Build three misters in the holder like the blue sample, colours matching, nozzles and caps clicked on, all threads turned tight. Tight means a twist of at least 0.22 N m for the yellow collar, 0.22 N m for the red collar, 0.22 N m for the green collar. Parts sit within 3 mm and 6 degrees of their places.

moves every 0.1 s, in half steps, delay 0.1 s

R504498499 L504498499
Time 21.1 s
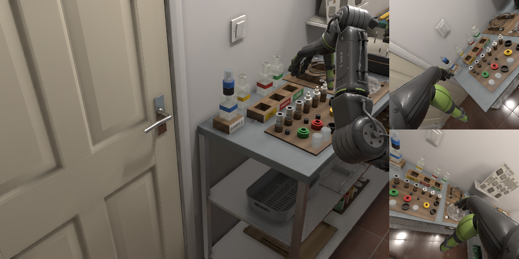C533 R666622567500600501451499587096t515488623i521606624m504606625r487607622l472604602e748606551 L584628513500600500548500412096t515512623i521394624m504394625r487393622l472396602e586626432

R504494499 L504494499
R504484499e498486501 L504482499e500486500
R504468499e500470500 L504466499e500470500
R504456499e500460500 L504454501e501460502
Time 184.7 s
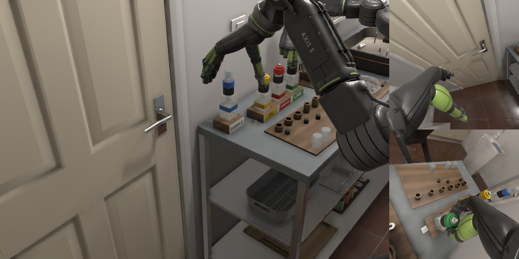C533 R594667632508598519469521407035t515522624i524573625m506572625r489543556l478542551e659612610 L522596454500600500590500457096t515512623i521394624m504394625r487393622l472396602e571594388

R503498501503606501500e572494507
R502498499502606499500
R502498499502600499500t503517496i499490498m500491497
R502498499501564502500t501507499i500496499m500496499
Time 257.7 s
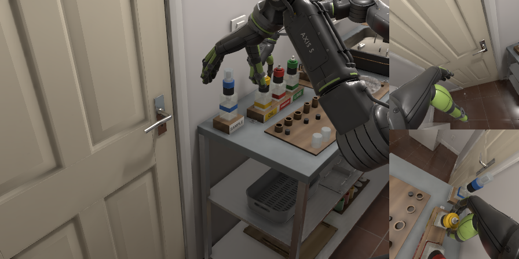C533 R560667596518598511418521446036t514521624i524572626m506571625r490542556l478542551e645605604 L522596454500600500590500457096t515512623i521394624m504394625r487393622l472396602e571594388

R502498499t500496500i500504500m500504500
Rt501495500i500506500m500506500r500499502l500499501
R502498499500500500500m500506500r500497503l501497503
Rt501498500i500502500m500503500r500499506l501498505
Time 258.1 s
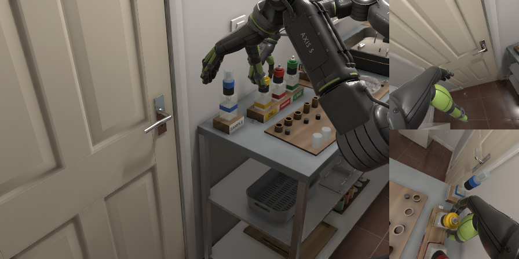C533 R560667596518598510416521450044t514517625i524577626m506575625r490542557l478542551e646605605 L522596454500600500590500457096t515512623i521394624m504394625r487393622l472396602e571594388

Ri500499500
Rt500501500r500499503l500500502
Rr500500502l500500503
Rr500500502
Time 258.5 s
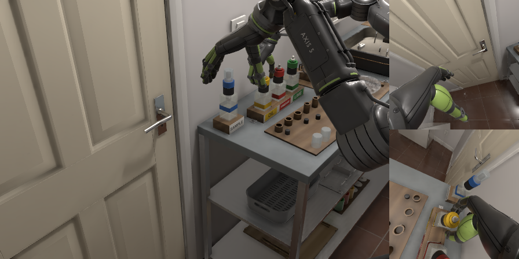C533 R560667596518598510416521450048t515515625i524578626m506578625r490540562l479539556e646605605 L522596454500600500590500457096t515512623i521394624m504394625r487393622l472396602e571594388

Rr500501503l500500503
Rr500500502
R504498499500476500500r500500502
R504498499500434500500
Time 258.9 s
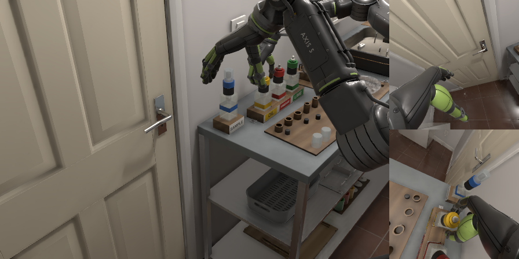C533 R560667596518598510416521450047t515516625i524578626m506578625r490540565l478539559e646605605 L522596453500600500590500457096t515512623i521394624m504394625r487393622l472396602e571594388

R504500499500404500500
R504500499501396502500
R506498498501394502500
R506496498500394500500
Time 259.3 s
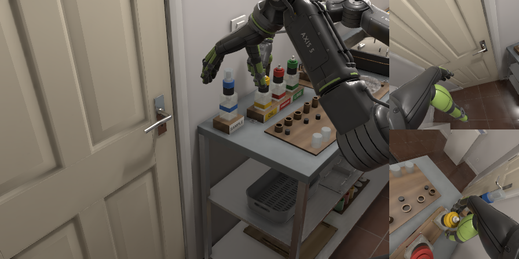C533 R560668596508598519461521410047t515516625i524578626m506578625r490540566l478539559e637610601 L522596454500600500590500457096t515512623i521394624m504394625r487393622l472396602e571594388

R506498498500394500500
R506498500500394500500
R504498501500394500500
R505498503503394501500
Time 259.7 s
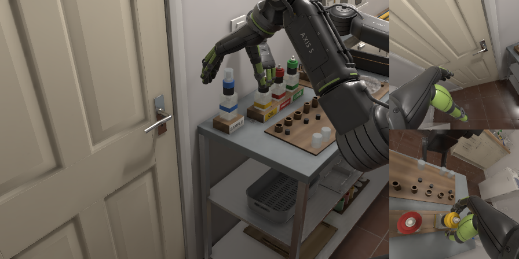C533 R560667596492598519538520410047t515516625i524578626m506578625r490540566l478539559e624613593 L522596453500600500590500457096t515512623i521394624m504394625r487393622l472396602e572594388

R505498503503394501500
R505498503500396500500e482484477
R505498503500396500500
R503496503501394502500
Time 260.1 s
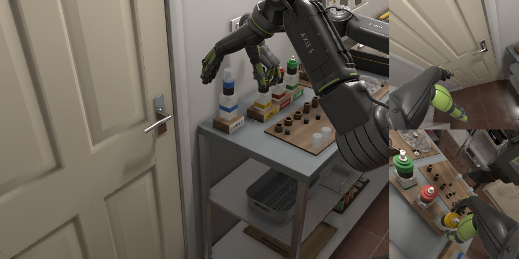C533 R560668595481598507591521465047t515516625i524578626m506578625r490540566l478539559e618612587 L522596453500600500590500457096t515512623i521394624m504394625r487393622l472396602e572594388

R503498503500394500500
R503498503500396500500
R503500503500396500500
R501498504500394500500
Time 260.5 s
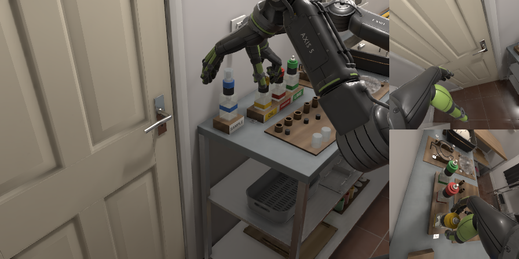C533 R560667595481598491589521541047t515516625i524578626m506578625r490540566l478539559e622607589 L522596453500600500590500457096t515512623i521394624m504394625r487393622l472396602e572594388

R501498502500394500500
R503498501499396503500
R503500501498396501500e548488530
R501498502498396501500
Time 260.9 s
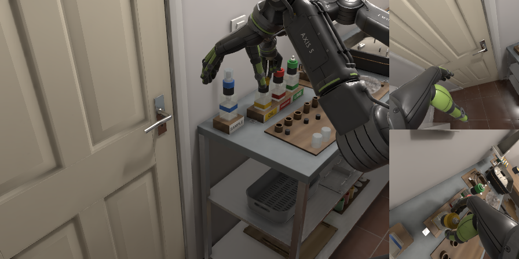C533 R560667595493598480532521593047t515516625i524578626m506578625r490540566l478539559e631604596 L522596453500600500590500457096t515512623i521394624m504394625r487393622l472396602e571594388

R500498500498396501500
R502498499499394503500
R501498497499394503500
R502498499501396502500
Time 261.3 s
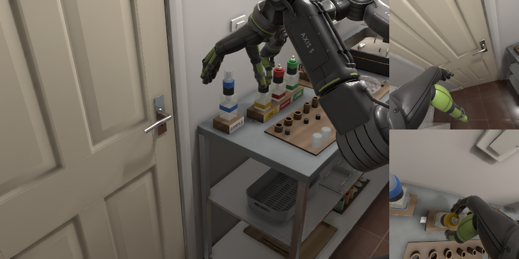C533 R560667595510598481455521587047t515516625i524578626m506578625r490540566l478539559e642604603 L522596453500600500590500457096t515512623i521394624m504394625r487393622l472396602e571595389

R502498499499398503500e531514517
R501498497498398501500
R500498500501418502500
R502500499501460502500
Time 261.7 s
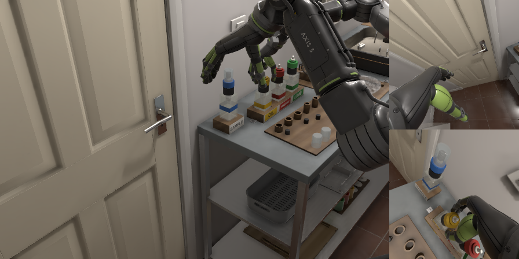C533 R561667595520598494407521530047t515516625i524578626m506578625r490540566l478539559e649607607 L522596454500600500590500457096t515512623i521394624m504394625r487393622l472396602e571594389

R502498499498490501500
hold
R504498501500500500500
hold
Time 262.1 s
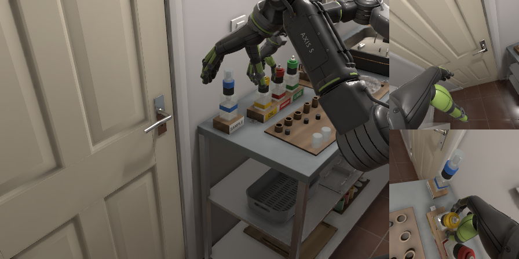C533 R560667595521598497403521512047t515516625i524578626m506578625r490540566l478539559e650609607 L522596454500600500590500457096t515512623i521394624m504394625r487393622l472396602e571594388

hold
R501498497t500502500i500499500m500498500
Rt500505500i500493500m500495500
Rt500505500
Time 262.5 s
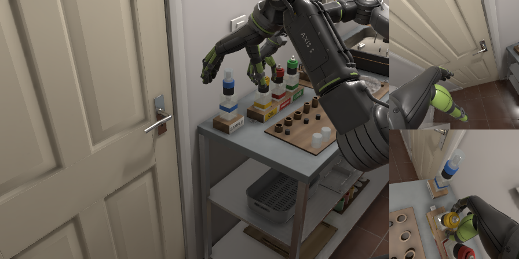C533 R561667595521598497403521512046t515517625i524577626m506577625r490540566l478539559e650609607 L522596454500600500590500457096t515512623i521394624m504394625r487393622l472396602e571594388

Rt500505500i500493500m500495500
Rt500500499i500500499m500495500
Rm500495500
Rt501508499i499493499m500498499
Rt502522496i498487498m500493497r500500497l501500498
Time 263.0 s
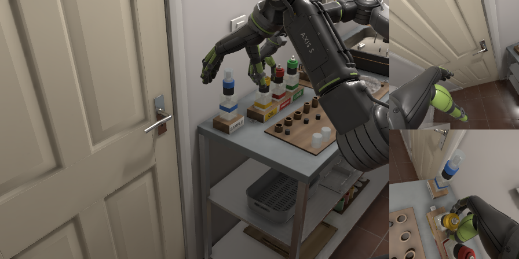C533 R560667595521598497403521512039t515518624i524573625m506571626r490540566l478539559e650609607 L522596453500600500590500457096t515512623i521394624m504394625r487393622l472396602e571594388

Rt502524495i499487498m500492497
R502498499500508500500t502525494i498486497m500490497r500500497l501501497
R503498501500544500500t502525493i498484496m500489496r500500497
R504498501499580498500r500500497l500500498
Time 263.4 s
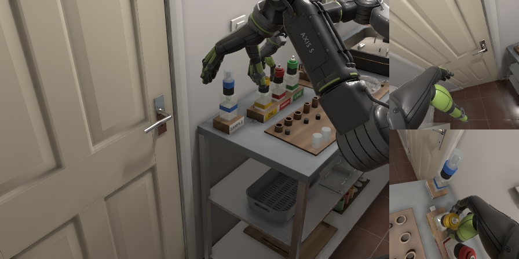C533 R560668595520598496404521519035t514521624i524572626m506571625r490540563l479540557e650609607 L522596454500600500590500457096t515512623i521394624m504394625r487393622l472396602e571594388

R504498501501600497500r500500497l500500498
R504498499501606497500t504526493i498483496m500488496r500500497l500500498
R504498499501606497500t505530491i498482495m500486495l500501498
R504498499499606498500t505533488i497480494m499485494r500501497l500501498e447484469
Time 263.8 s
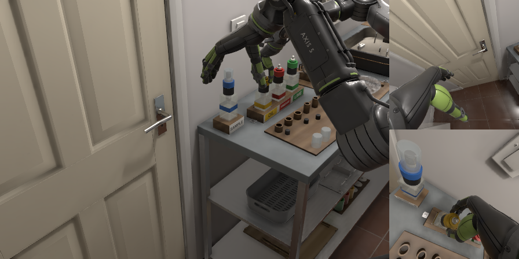C533 R560668595512598483442521579035t514521624i524571626m506571625r490540560l479540554e645605604 L522596454500600500590500457096t515512623i521394624m504394625r487393622l472396602e571594388

R504498499499608498500t505535488m499484494l500501498
R506498498501608497500i497480494l500501498
R505498496499606498500r500501499
R505498496499606498500
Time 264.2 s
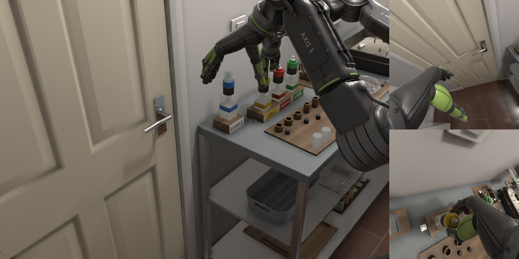C533 R560668595496598480517520596034t514522624i524571626m506571625r490541557l478542552e634603598 L522596453500600500590500457096t515512623i521394624m504394625r487393622l472396602e571594388

R503498497499608498500e449512462
R503498497500608500500t506534488i497479494r499501499
R503498497500606500500
R503496497498602501500
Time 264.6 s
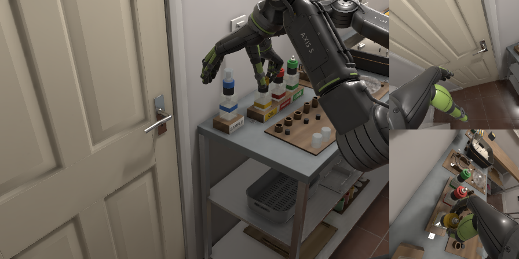C533 R560668595483598489582520553034t513522624i524571626m506571625r490542556l478542551e624605591 L522596453500600500590500457096t515512623i521394624m504394625r487393622l472396602e571594388

R503496497498576501500
R501498497500544500500t511534488r500501500
R501498497500520500500t515534488m499482494
R501496497499508503500
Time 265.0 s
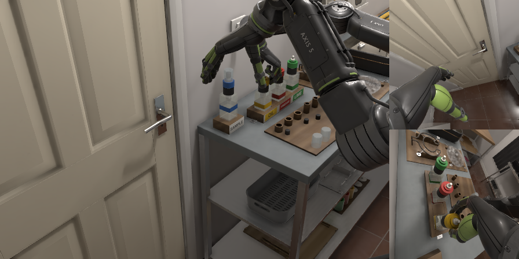C533 R560668595480598499598520510034t506523624i525570626m507572625r490543556l478542551e619609587 L522596454500600499590500457096t515512623i521394624m504394625r487393622l472396602e571594388

Rt518534488
hold
Rt519535487m498481493
hold
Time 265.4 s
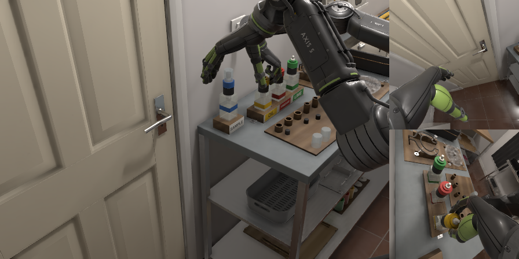C533 R560668595480598499598520508034t508523624i525570626m507572625r490543556l478542551e619609587 L522596453500600500590500457096t515512623i521394624m504394625r487393622l472396602e572594388

Rt515529491i496484495m499485495
Rt506511499i498493499m500494499
Rt498499500i499500500m501502500
Rt499497500i500502500m501503500
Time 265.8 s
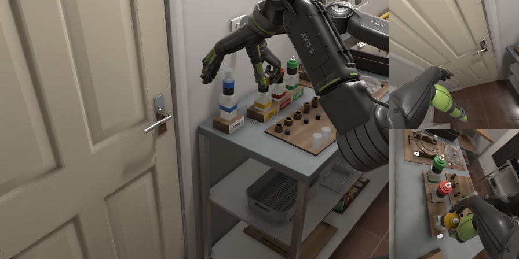C533 R560668595480598499598520508035t509522624i526571626m506572625r490543556l478542551e619609587 L522596453500600500590500457096t515512623i521394624m504394625r487393622l472396602e572594388

Rt500495500i500504500m501505500
Rt504491500i499508499m501509500r500500503l500500502
Rt506493500i498508499m500509500r500500504l500499503
Rt506497500i498504499m500503500r500499504l500499505
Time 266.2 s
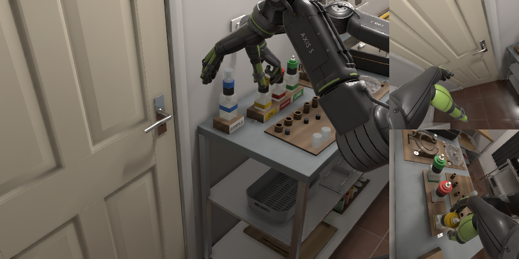C533 R560668595479598499598521507049t509515624i526577626m507580625r490543558l478542552e619609587 L522596453500600500590500457096t515512623i521394624m504394625r487393622l472396602e571594388

R504496501t504497500i499504500m499501500r500496505l501498505
R504474501r500497504l500499503
R504448501r500498503l500500502
R504440501r500500502l500500502e493468485
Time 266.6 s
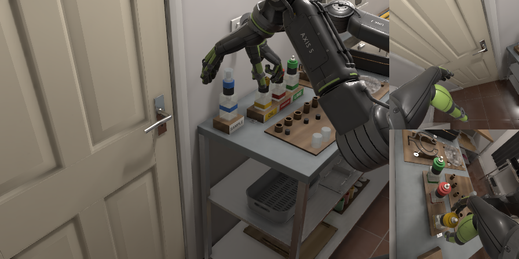C533 R560664595479598499598521507056t514511624i524582625m506582625r490539563l478540557e620608587 L522596453500600500590500457096t515512623i521394624m504394625r487393622l472396602e571594388

R502446499l501499502e493466479
R502466499r500501502e495478485
hold
hold
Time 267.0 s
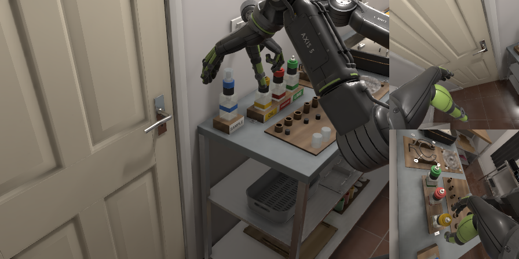C533 R560655595479598499598521508057t514511624i524583625m506583625r490540565l479539559e619601585 L522596453500600500590500457096t515512623i521394624m504394625r487393622l472396602e572594388

hold
R504498501
hold
hold
R504498501
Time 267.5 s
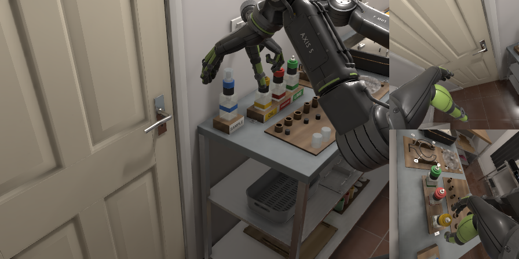C533 R560655595479598499598521508057t514511624i524583625m506583625r490540566l479539560e619601585 L522596453500600500590500457096t515512623i521394624m504394625r487393622l472396602e571594388

R504498501
hold
hold
B498501496
R504498501 B492504484
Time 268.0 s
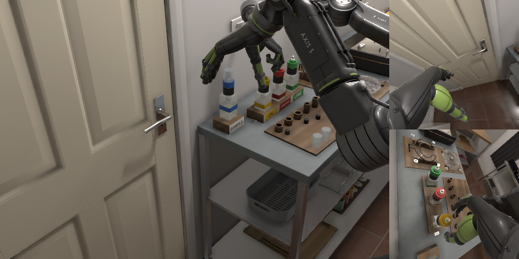C533 R560655595479598499598521507057t514511624i524583625m506583625r490540566l479539560e620601585 L522596453500600500590500457096t515512623i521394624m504394625r487393622l472396602e572594388

B485507470
B482508465
B486506474
hold
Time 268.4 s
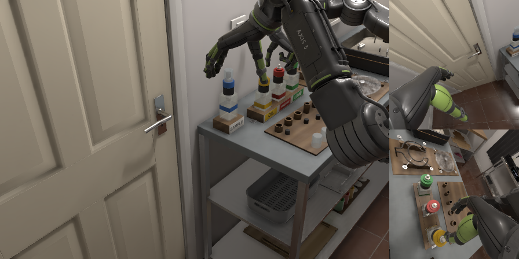C533 R575654598479598500598521499057t514511624i524583625m506583625r490540566l479539560e632601584 L525596460500600500586500449096t515512623i521394624m504394625r487393622l472396602e569594391

hold
hold
hold
hold
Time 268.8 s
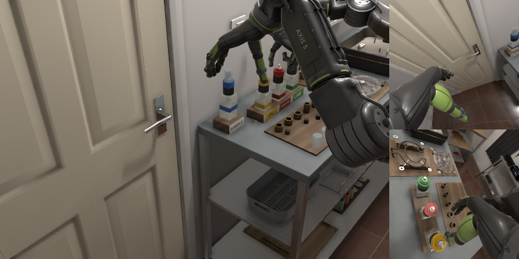C533 R575655598479598500598521498057t514511624i524583625m506583625r490540566l479539560e634602582 L524597461500600499586499449096t515512623i521394624m504394625r487393622l472396602e568594392

hold
hold
hold
hold
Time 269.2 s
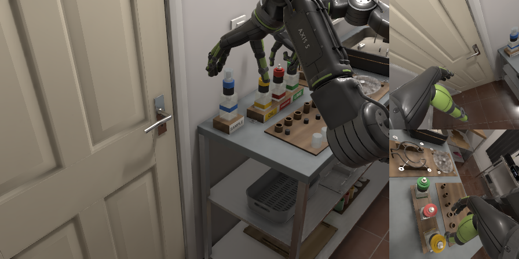C533 R577654598479598501598521498057t514511624i524583625m506583625r490540566l479539560e635601583 L525596460500600500586500449096t515512623i521394624m504394625r487393622l472396602e568594391

hold
R504510486501486497500t501510500i500490500m500491500 L503498501
R506522468503472497500t501512500i500488500m500488500
R505536454504458494500t500512500i500488500m500488500
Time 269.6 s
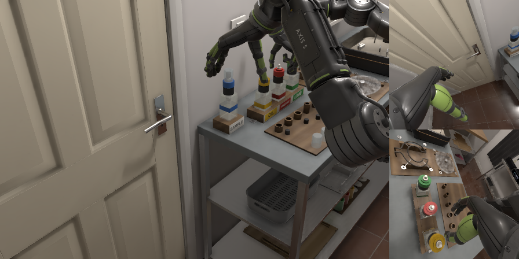C533 R576657596480598500598519506048t515515624i524578625m506578625r490540566l479539560e634601583 L524597461500600499586500449096t515512623i521394624m504394625r487393622l472396602e568594391

R504546444504448492500t500507499i499497499m500497499r500500499
R504556437504444492500t500501500i500498500m500498500r500499500
R502560438506444492500t500503499i499497499m500497499r500500499
R503560440506444492500t501515497i499490499m500490498r500501498l500501498
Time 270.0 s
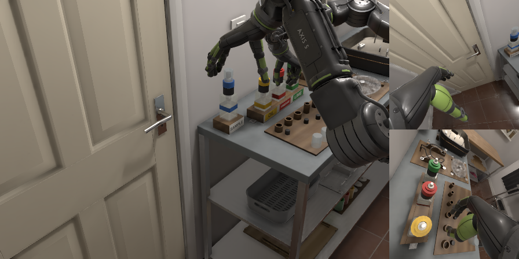C533 R577668583487599497589513543032t515524624i524571625m506571625r490540566l479539559e634602583 L525596460500600500586500449096t515512623i521394624m504394625r487393622l472396602e568594391

R505558439504444494500t500504500i500499500m500498500r500501500l501500500
R505560439504446494500t501513497i500494499m500494498r500500498l500500498
R505560439506446492500t499491502i501505501m500505501r500500502l500500501
R503558440506446492500m500504501l500500501
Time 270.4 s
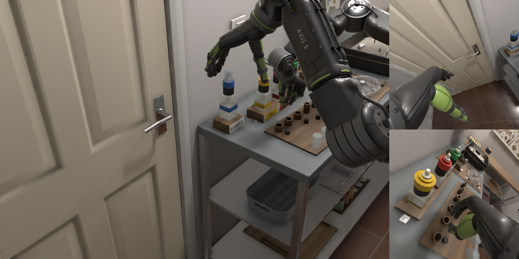C533 R577682570494600497564506577015t516534622i523564624m506564623r490540564l479539558e630605580 L525596460500600500586500449096t515512623i521394624m504394625r487393622l472396602e568594391

R504554444504448492500t499490502r500500502e471514472
R504542456503460495500
R503528472503472497500
R504514486
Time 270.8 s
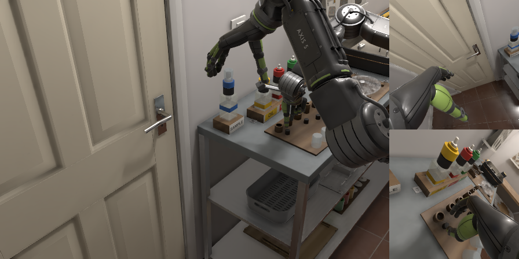C533 R578693559500600500534501594029t515525624i524569625m506569625r490540566l479539560e624608574 L525596460500600500586500449096t515512623i521394624m504394625r487393622l472396602e568594391

R503502497500496500500
hold
hold
hold
hold
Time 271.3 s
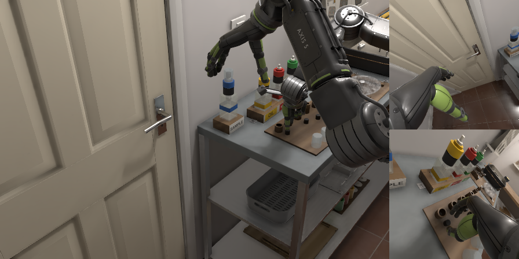C533 R578694558500600500530500596030t515525624i524569625m506569625r490540566l479539560e623609573 L525596461500600500586500449096t515512623i521394624m504394625r487393622l472396602e568594391

hold
R503498503
R501498504
hold
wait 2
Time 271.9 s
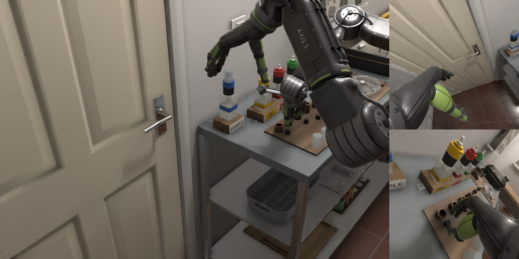C533 R577694558500600500530500595030t515525624i524569625m506569625r490540566l479539560e623609573 L525596461500600500586500449096t515512623i521394624m504394625r487393622l472396602e568594391

R506512498t501503500i500499500m500499500
R505526496t501507499i499497499m500497499r500500498l500500498e493528498
R503528497t500502500i500499500m500499500r500500499l501500500e497534503
R504524501t500505499i500497499m500498499r500500498l500500499e500534506
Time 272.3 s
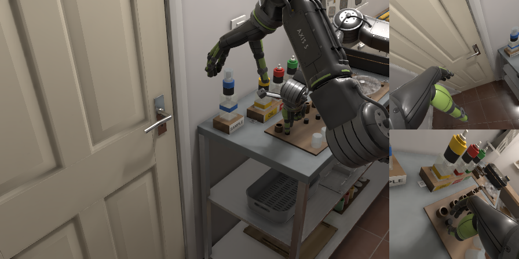C533 R578698557500600500530500595024t515529624i524567625m506567625r490540565l479539559e623612573 L525596460500600500586500449096t515512623i521394624m504394625r487393622l472396602e568594391

R504514501t500498501i500501501m500501501r500500501l500500501
R503504501t500503500i500499500m500499500r500500499l500500499
Rt500498501i500499501m500498501r500500501l500500501
Rt500503500i500498500m500498500
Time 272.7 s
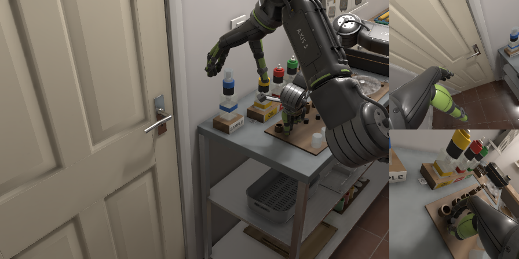C533 R578700557500600500530500595023t515530624i524567625m506567625r490540565l479539559e623616574 L525596461500600500586500449096t515512623i521394624m504394625r487393622l472396602e568594391

Rt500503500i500496500m500496500
Rt500504500i500495500m500495500
Rt500503500i500495500
Rt500503500i500495500m500496500
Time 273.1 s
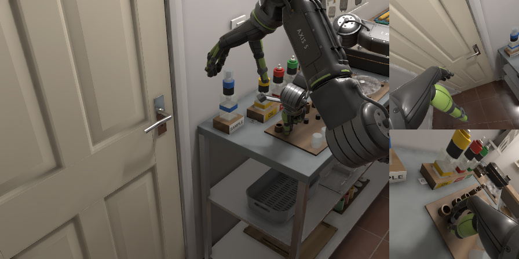C533 R578700557500600500530500595015t515533624i524562625m506562625r490540566l478539560e623616574 L525596460500600500586500449096t515512623i521394624m504394625r487393622l472396602e568594391

Rt500501500i500495500m500495500
Rt500499500i500499500
Rt500504499i499498499m500499499
Rt501510497i499497498m500499498r500500498l501500498
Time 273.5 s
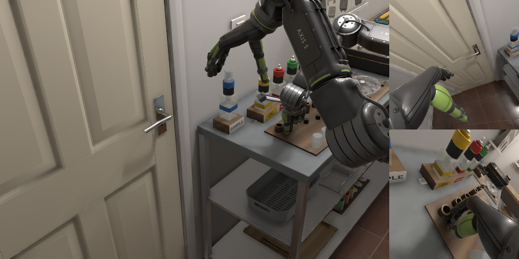C533 R578700557500600500530500595013t515531625i524559626m506559626r490540566l478539560e623616574 L525596460500600500586500449096t515512623i521394624m504394625r487393622l472396602e568594391

Rt501509498i499498499m500500499r500500497
R503494501i500497499m500498499l501500497
R503470501i500496499m500496499r500500497
R501442508r500500497l500500498
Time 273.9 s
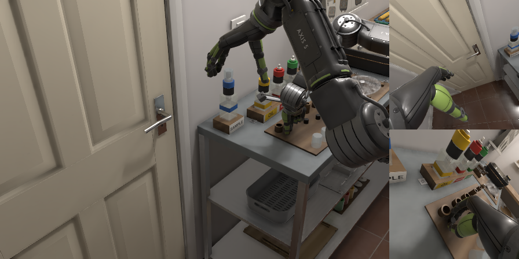C533 R578699557500600500530500595011t515534624i524560625m506560625r490540563l479539557e623616574 L525596460500600500586500449096t515512623i521394624m504394625r487393622l472396602e568594391

R493422528500494500500i499495499l500500498
R483412550500488500500t500507498r500500497l500500498
R481410561500486500500l501501498
R479410562500486500500t501508498r500501497l501501498
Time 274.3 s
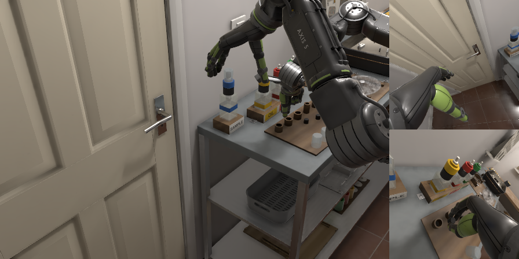C533 R575682565500600500524500597011t515534624i524559626m506560625r490540560l479539554e628607578 L525596460500600500586500449096t515512623i521394624m504394625r487393622l472396602e568594391

R479410562500486500500l500501498
R479410562500486500500m500496498
R478416565501486502500r499501499l500501499
R478428567501486502500t501509497r499501499l500501499
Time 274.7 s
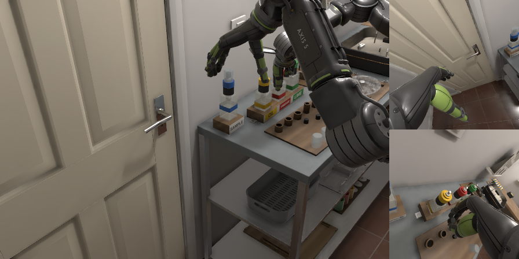C533 R569663579501600500514500599011t515534624i524559626m506560625r490541558l479541552e635597581 L525596461500600500586500449096t515512623i521394624m504394625r487393622l472396602e568594391

R481456561501486502500
R484484552501488502500r500501499l500501499
R493498530t501509497i499495498
Rr500501499
